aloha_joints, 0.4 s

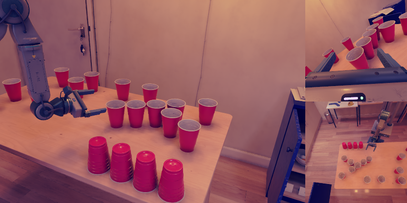R joints -5 42 -8 139 2 -84 -153, 594 -21 176, 99 -5 -13, -9 -92 -37, 110. Torso joints 486. Base. Camera 133 -866 620, 62 66 -43, 74 -67 3
[-0.091, 0.731, -0.132, 2.431, 0.028, -1.458, -2.669, 1.00, 0.486, 0.000, 0.000, 0.000]

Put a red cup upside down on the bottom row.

[-0.407, 0.905, -0.327, 2.306, 0.243, -1.405, -2.869, 1.00, 0.486, 0.000, 0.000, 0.000]
